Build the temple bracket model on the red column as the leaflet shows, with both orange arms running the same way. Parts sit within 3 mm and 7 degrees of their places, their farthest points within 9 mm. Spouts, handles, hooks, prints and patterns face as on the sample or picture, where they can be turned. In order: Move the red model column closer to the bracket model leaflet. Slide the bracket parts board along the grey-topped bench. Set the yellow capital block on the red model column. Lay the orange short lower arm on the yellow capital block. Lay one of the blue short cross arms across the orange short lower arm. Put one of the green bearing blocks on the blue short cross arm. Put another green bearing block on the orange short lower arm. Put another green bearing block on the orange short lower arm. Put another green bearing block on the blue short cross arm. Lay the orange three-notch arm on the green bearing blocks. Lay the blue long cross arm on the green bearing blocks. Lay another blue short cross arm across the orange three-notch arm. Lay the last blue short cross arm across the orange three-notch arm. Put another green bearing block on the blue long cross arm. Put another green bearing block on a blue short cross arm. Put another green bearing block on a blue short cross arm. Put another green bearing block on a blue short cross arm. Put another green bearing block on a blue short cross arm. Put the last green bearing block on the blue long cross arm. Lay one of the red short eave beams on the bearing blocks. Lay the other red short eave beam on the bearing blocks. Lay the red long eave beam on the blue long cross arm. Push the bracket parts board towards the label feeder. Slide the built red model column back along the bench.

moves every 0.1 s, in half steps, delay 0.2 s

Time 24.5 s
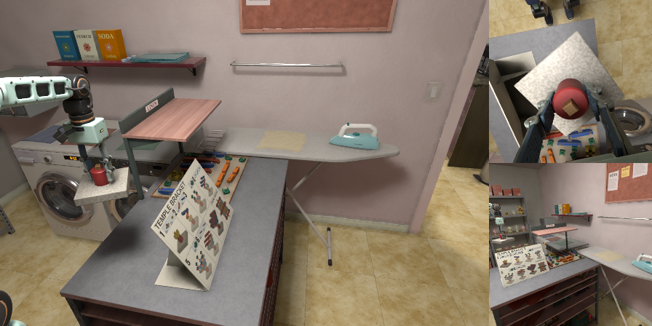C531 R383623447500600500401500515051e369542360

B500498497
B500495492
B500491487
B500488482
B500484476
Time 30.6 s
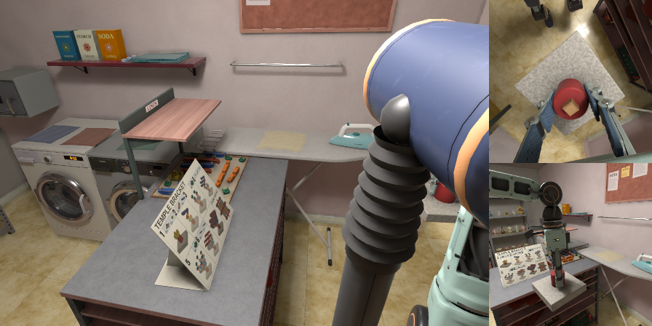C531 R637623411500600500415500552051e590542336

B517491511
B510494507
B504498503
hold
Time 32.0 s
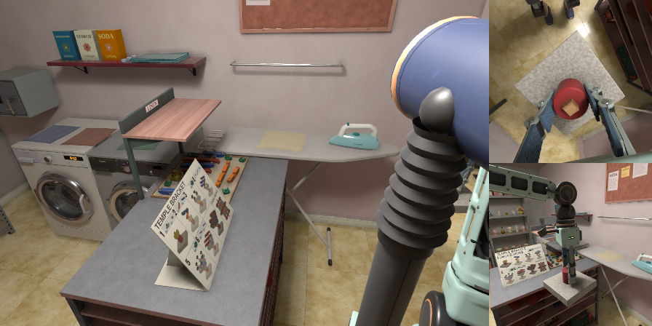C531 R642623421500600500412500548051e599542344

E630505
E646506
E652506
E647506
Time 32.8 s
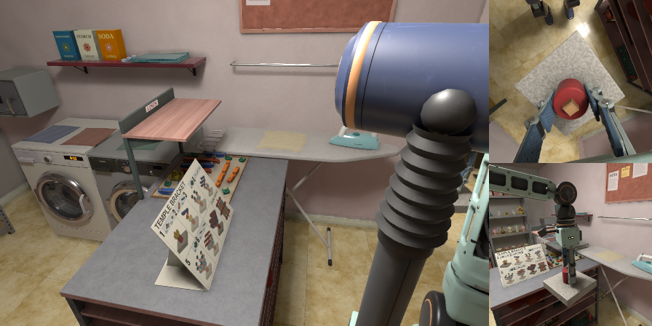C531 R642623421500600500412500548051e599542344

hold
hold
hold
hold
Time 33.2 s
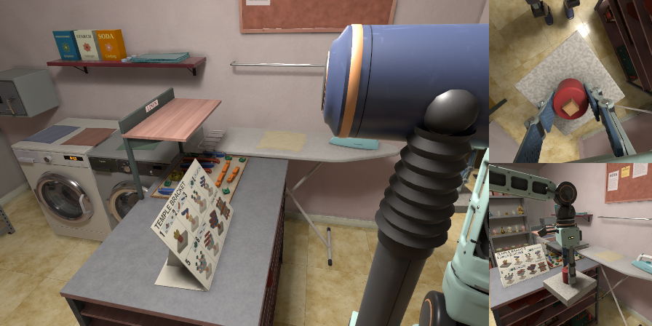C531 R642623421500600500412500548051e599542344

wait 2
B501500501
B508499506
B518498513
B529497520
B539497527
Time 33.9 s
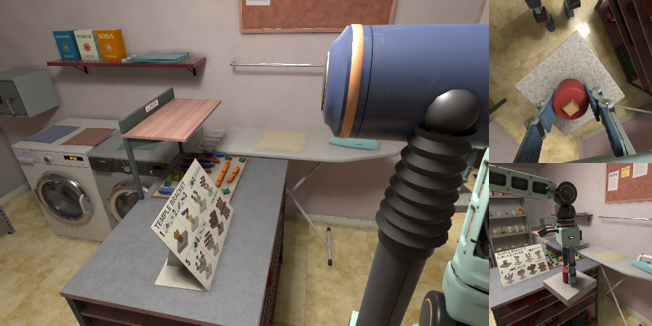C531 R642623422500600500412500547051e600542345

B548497534
B556496540
B561496543
B565495546
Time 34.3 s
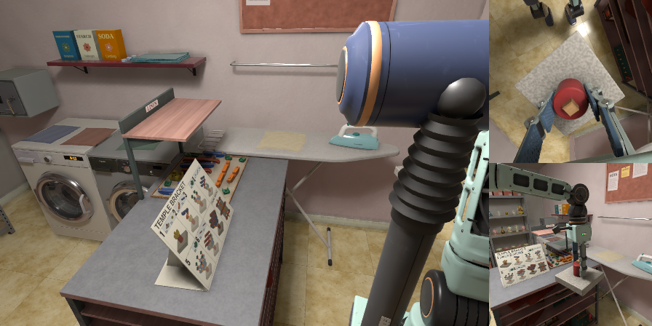C531 R642623436500600500409500542051e606542360

B566496547
B567496548
B565496546
B562496544
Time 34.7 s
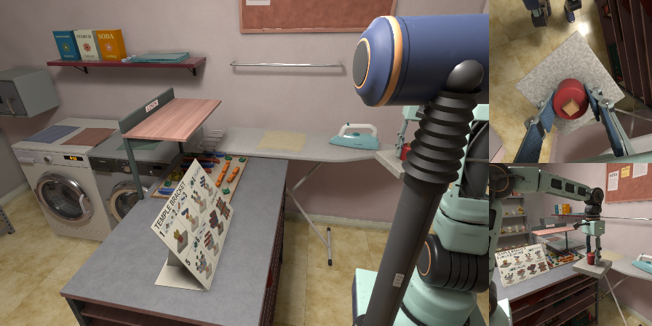C531 R638623471500600500404500527051e613542386

B557496541
B550496536
B542496530
B532497523
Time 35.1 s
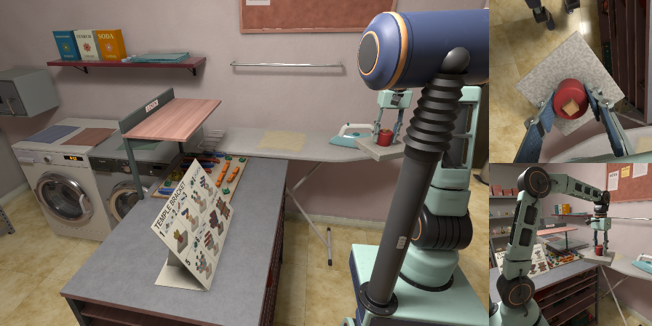C531 R630623500500600500401500514051e617542413

B523498516
B512499508
B504499504
B503497507
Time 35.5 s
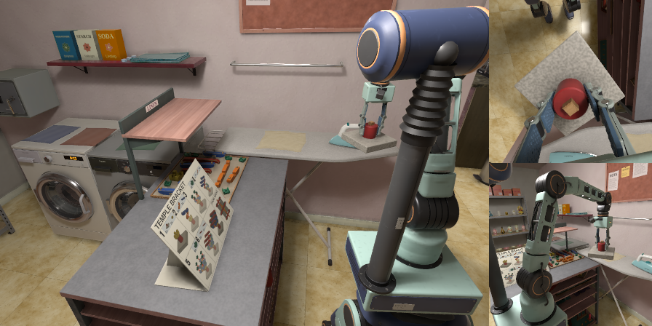C531 R624623516500600500400500507051e617542428

B507494514
B513491522
B518488530
B522486537
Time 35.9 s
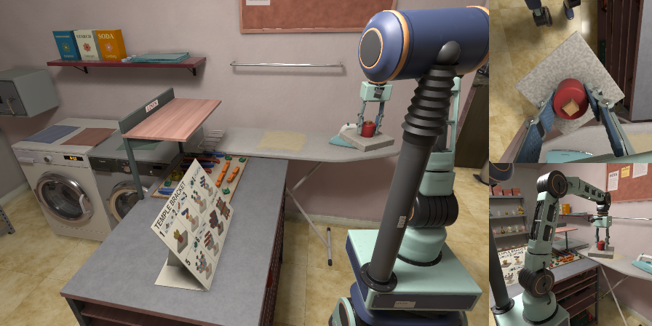C531 R623623518500600500400500504051e618542430

B526483543
B530481550
B533479556
B536477562
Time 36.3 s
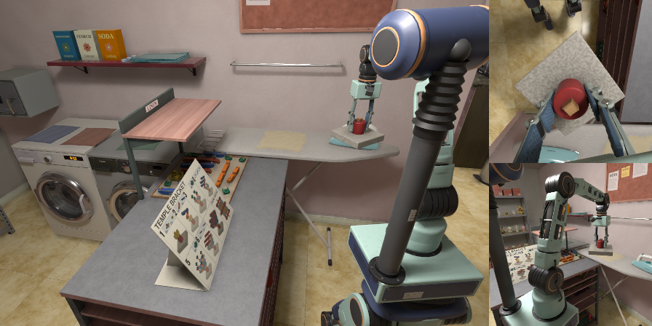C531 R615623527500600500400500493051e620542439

B539475567
B541474570
B544473574
B546471578
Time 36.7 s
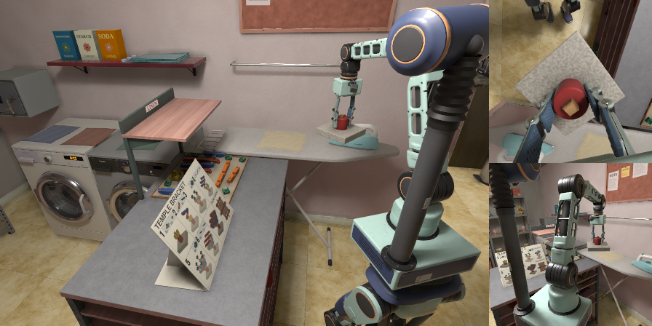C531 R601623540500600500403500475051e622542454

B548470581
B548470581
B550470584
B550470584
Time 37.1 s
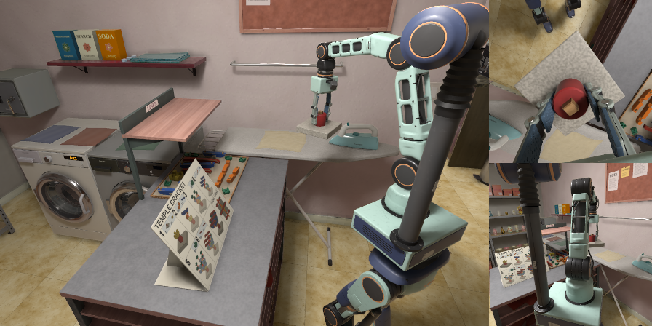C531 R583623551500600500410500456051e620542473

B550470583
B549470582
B547470580
B546471579
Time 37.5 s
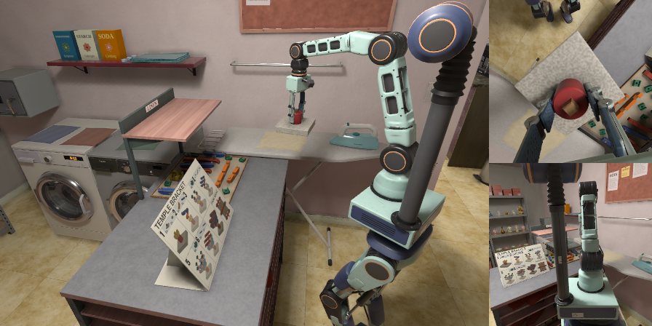C531 R557623559500600500424500435051e613542493

B545472576
B542474571
B540475568
B536477562
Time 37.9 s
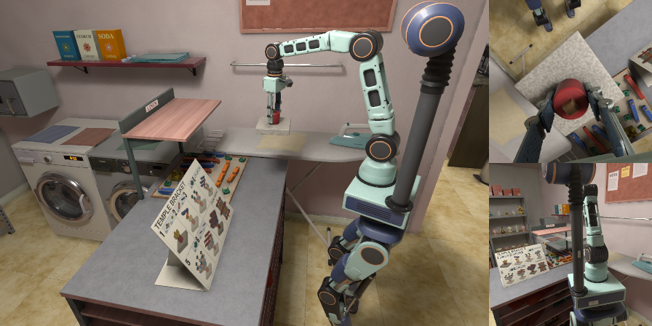C531 R530623560500600500444500417051e602542510

B533478557
B529481550
B526483545
B522485538
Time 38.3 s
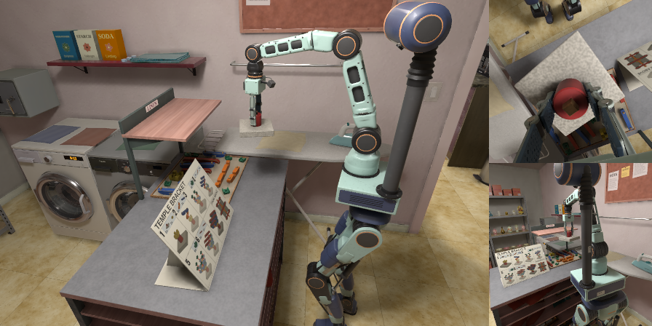C531 R510623556500600500461500408051e590542521

B518488531
B514490524
B509493516
B504497508
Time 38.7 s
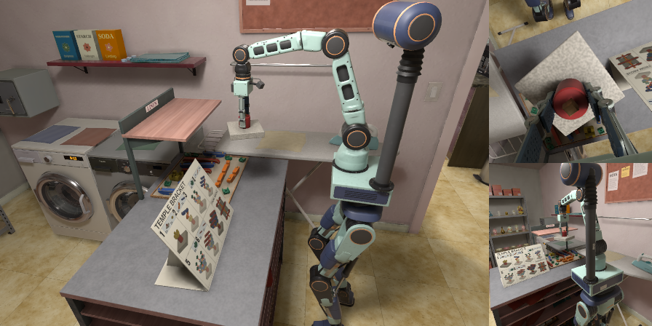C531 R498623552500600500472500404051e582542526

hold
hold
hold
hold
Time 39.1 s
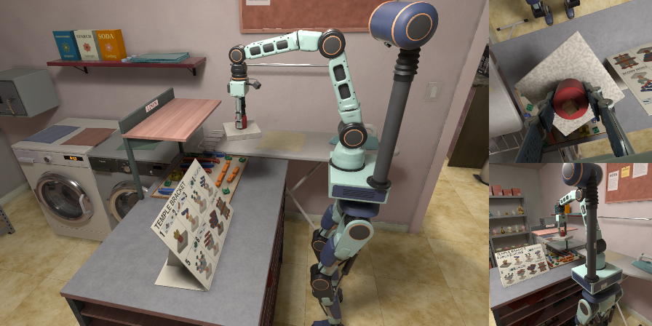C531 R495623551500600500475500403051e580542528

hold
hold
R506494488
R508500474
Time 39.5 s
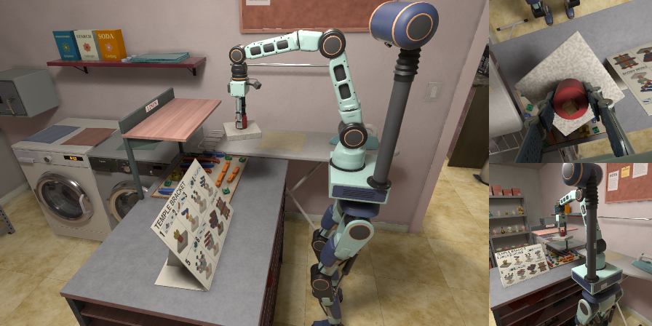C531 R495623551500600500475500403051e580542528

R514510450500502500500
R516518432
R522528414500506500500
R522534404500508500500
